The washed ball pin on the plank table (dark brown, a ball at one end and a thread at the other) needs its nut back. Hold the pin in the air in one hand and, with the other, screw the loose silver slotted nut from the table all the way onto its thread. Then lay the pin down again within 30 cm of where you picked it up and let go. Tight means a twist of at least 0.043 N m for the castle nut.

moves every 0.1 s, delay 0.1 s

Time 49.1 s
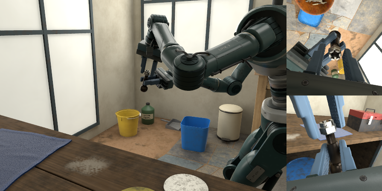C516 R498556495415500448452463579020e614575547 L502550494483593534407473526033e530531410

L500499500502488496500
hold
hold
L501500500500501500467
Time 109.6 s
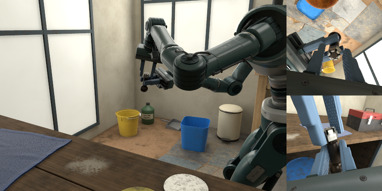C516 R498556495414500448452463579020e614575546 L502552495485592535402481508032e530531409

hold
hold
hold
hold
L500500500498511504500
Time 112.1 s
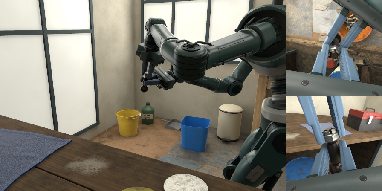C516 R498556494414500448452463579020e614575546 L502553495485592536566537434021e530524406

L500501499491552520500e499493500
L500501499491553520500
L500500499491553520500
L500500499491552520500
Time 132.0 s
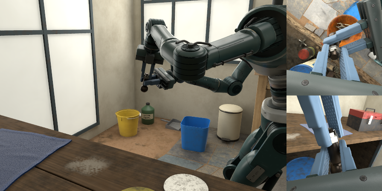C516 R498556494415500448452463579020e614575546 L502553495484592535596523484021e530524406

L500500499494533513500
L500500499496523509500
L500500499497516506500
L500501499497512505500
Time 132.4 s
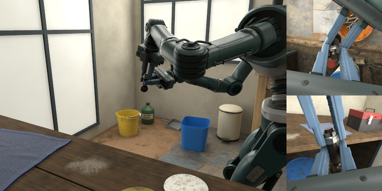C516 R498556495414500448452463579020e614575546 L502554495485592536570536438021e530523406

L500500499497512505500
L500500499498512504500
L500500499498512504500
L500501499497512505500
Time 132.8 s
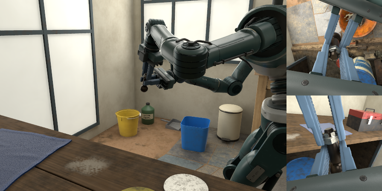C516 R498556495414500448452463579020e614575546 L501554495485592536555538426021e530523406

L500500499497511505500
L500500499498508503500
L500500499499505502500
L500500499499504502500
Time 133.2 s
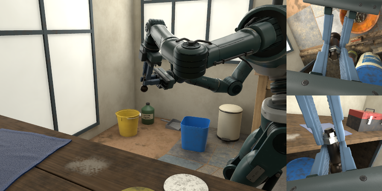C516 R498556495414500448452463579020e614575546 L502554495485592536540539417021e530523406

L500500499499504502500
L500500499499504501500
R500500500 L500500500500500500500
hold
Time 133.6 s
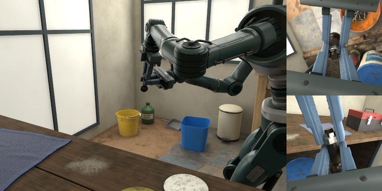C516 R498556495414500449453463580020e614575545 L501554495485592536535539415021e530523405

hold
hold
hold
L500500500500502501500
L500500500499504502500
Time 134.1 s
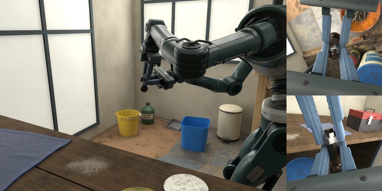C516 R498556495414500448452463579020e614575546 L501554495485592536536539415021e530523405

hold
hold
hold
L501499500500502500531
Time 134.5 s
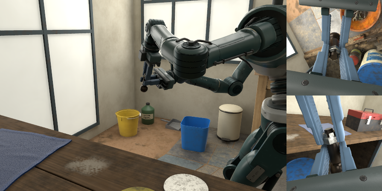C516 R498556495414499449453463580020e615575545 L501554495484592536533539414021e530523405

hold
L500500500500501501500
hold
hold
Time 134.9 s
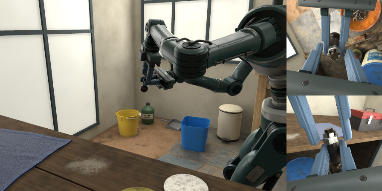C516 R498556495414500448452463579020e614575546 L501554495484592536532540414046e530523405

hold
L500500500501494497500
L500499500502484493500
L500499500505471489500
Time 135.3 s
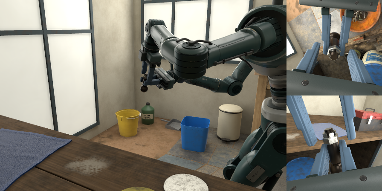C516 R498556495414500448452463579020e614575546 L501554495485592536538539416052e530523405

L500500500507459484500
L501501500508451481500
L501500500508448479500
L500500500508453481500
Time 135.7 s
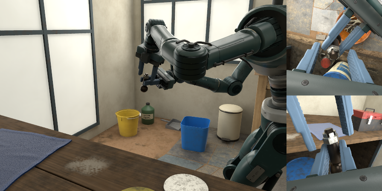C516 R498556495414500448452463579020e614575546 L502554495484592536586531459052e530524406

L500500500506463486500
L500498499504475491500
L501494498502485494500
L502489495502489495500
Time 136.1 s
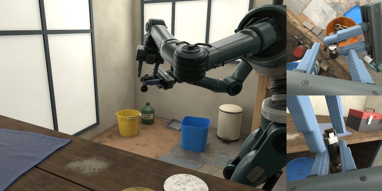C516 R498556495414500448452463579020e614575546 L502553495484592536599514506052e530525406

L503483493502487495500
R500499500504500503500 L503482494502485493500
R500499500512500508500 L501484496502485491500
R500500500521500513500 L498490501502486489500
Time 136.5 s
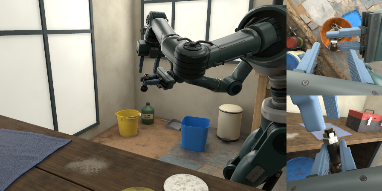C516 R498555495414500448453458578020e614575546 L503546492486592536596505526052e530523405

R500500500528500517500 L495496506501488487500
R500499501531500519500 L492502511500490485500
R500499501532500519500 L490507514500492484500
R500499500532499519500e495495513 L489509516499493483500
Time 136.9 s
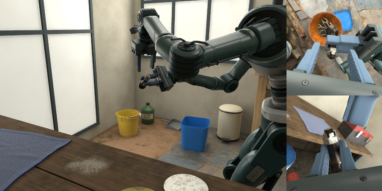C516 R498556495414500449469421553020e612573553 L500546495498593535590485542052e527523411

R500499500533499520500e497497507 L489509516499493483500
R500500500530499518500e499498503 L491508514499494486500
R500500500524500515500 L493506510499496490500
R501499499516500510500e500500500 L496503506499498494500
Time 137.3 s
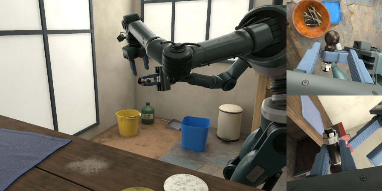C516 R498556495415500448493401512020e611571557 L496549501516592535580467550052e524525421

R501499500508500505500
hold
L500500500
hold
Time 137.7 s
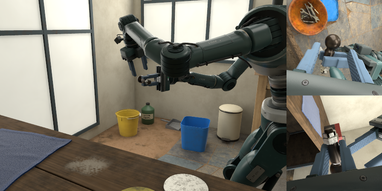C516 R498556495415500448500400501020e611571557 L495550503519592534578464552052e523525425

hold
L501505501
L501512503
L502519506
L503522508
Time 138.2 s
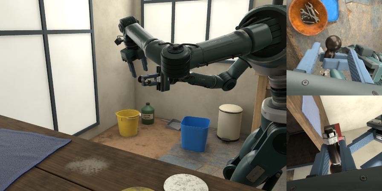C516 R498556495415500448500400501020e611571557 L495552503519592534578464551052e523526425

R500500500 L503519507
L502513505
L501507503
L501503501
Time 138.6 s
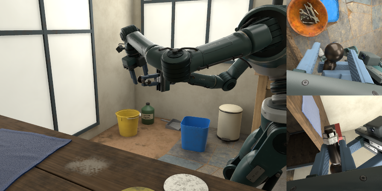C516 R498556494415500448500400501020e611571557 L496560506519592534578464551052e524529426

hold
R500499500 L500499499500499500460
L500499500500499500460
L500500500500500500460
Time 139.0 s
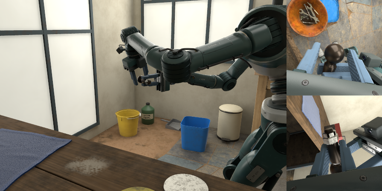C516 R498556495415500448500400501020e611571557 L496561506519592534578464552047e524530425

L500500500500500500460
L500500500500500500465
hold
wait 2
R500499500500500500532
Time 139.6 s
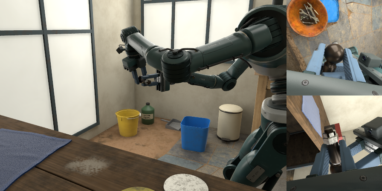C516 R498556495415500448500400501020e610571557 L496561506519592534578464552033e524530425

hold
hold
hold
hold
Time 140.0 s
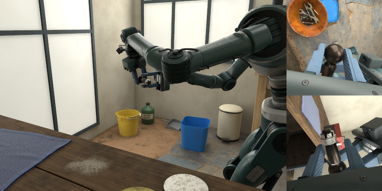C516 R498555495415499448500400501042e610571557 L496561506519592534578464552033e524530425

hold
hold
hold
L497499498
L492499495
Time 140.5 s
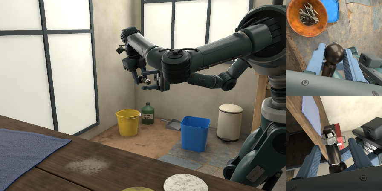C516 R498555495415500448500400501052e610571557 L496561506519592535578464552033e524530425

L484499489
L476499483
L473502472498496500500
L477506459495492501500
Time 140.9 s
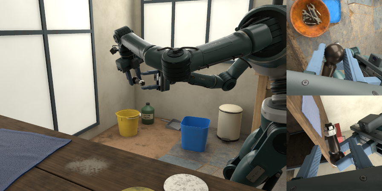C516 R498555495415500448500400501052e610571557 L488561501519592534578465552033e524529425

L482509449493488503500
L485510444493486504500
L487511445493486504500
L486511444493486504500
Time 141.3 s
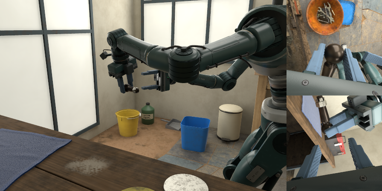C516 R498555495415500448500400501052e610571557 L481565479509595528568473568033e527527413

L487511445493486504500
L487511445494486504500
L486511443494485504500
L486511444495485505500
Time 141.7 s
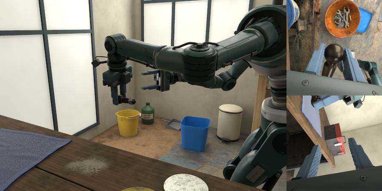C516 R498555495415500448500400501052e610571557 L475570455498598520554484583033e534524399

L487511444495485505500
L487510444495485506500
L487510444495485506500
L487511444496486506500
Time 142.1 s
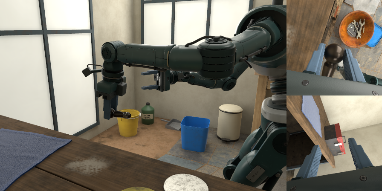C516 R498555495415500448500400501052e610571557 L469575431486598511535494593033e541520389

L486511444497486506500
L486511445497486507500
L487515447497486507500
L488521450498488506500
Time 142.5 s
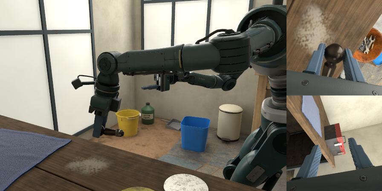C516 R498555495415500448500400501052e610571557 L464580407476597503516501599033e547516383

L489526458499492504500
L492529470500496502500
L494527480500498501500
L496520488
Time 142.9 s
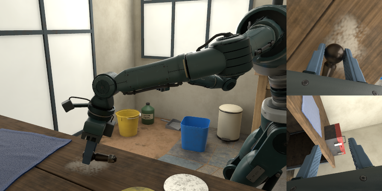C516 R498556495415500448500400501052e610571557 L460591391471596499505503600033e548517383

L498512494
hold
hold
hold
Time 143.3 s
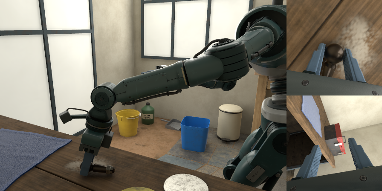C516 R498555494415500448500400501052e610571557 L459596388470595499505503600033e547521384

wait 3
L501498501
hold
hold
L500499500
hold
L500501500
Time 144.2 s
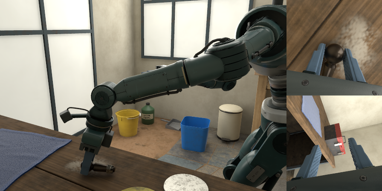C516 R498555495415500448500400501052e610571557 L459596389470595499505503600033e547520384

L500503500
L500504500
L500504500
L501505500
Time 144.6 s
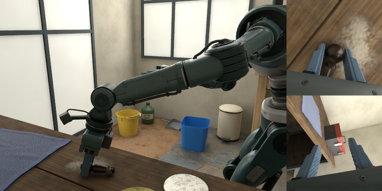C516 R498555495415500448500400501052e610571557 L459597389471596499505503600033e547521385

L501506500
L500501500
hold
hold
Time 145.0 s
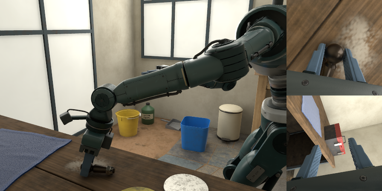C516 R498555495415500448500400501052e610571557 L459597389470595499505503600033e547521385

hold
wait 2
L501501500500500500516
hold
hold
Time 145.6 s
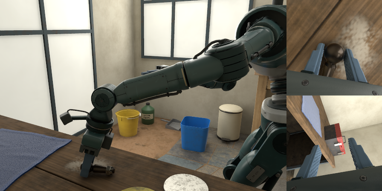C516 R498555495415500448500400501052e610571557 L459597389470595499505503600041e547521385

hold
L500498500
L502493500
L504486500
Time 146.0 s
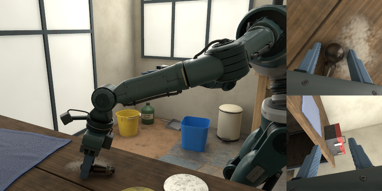C516 R498555495415500448500400501052e610571557 L459597389470595499505503600049e547521384

L508477500
L510469501
L511466501
L510468501
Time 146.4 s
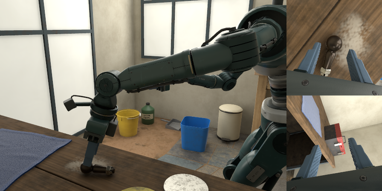C516 R498555495415500448500400501052e610571557 L462586389470595499505503600049e550515381

L508476500
L506484500
L502492500
hold
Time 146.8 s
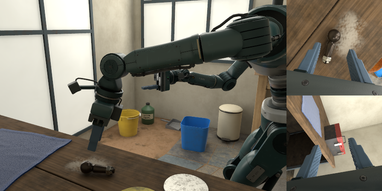C516 R498555495415500448500400501052e610571557 L466577389470595499505503600049e554508378

hold
hold
hold
hold
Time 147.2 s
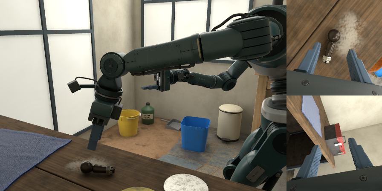C516 R498555495415500448500400501052e610571557 L465577389470595499505503600049e554508377

L500501500
hold
L500501500
hold
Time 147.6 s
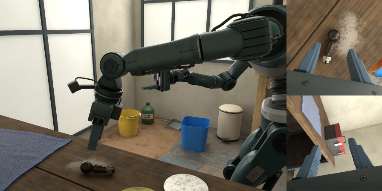C516 R498555495415500448500400501052e610571557 L465577389470595499505503600049e554508378

hold
hold
hold
hold
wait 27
done
